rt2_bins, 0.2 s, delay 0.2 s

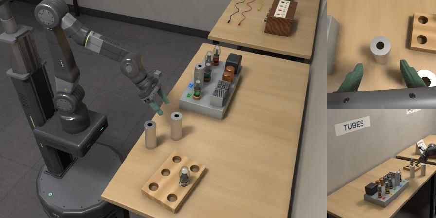R 545 18 164, 60 3 -80, 5 -100 0, 68. Base. Camera 939 -892 1029, -30 69 -66, 92 39 -1

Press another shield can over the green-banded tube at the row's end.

0 134 128 122 128 128 128 96 128 128 128
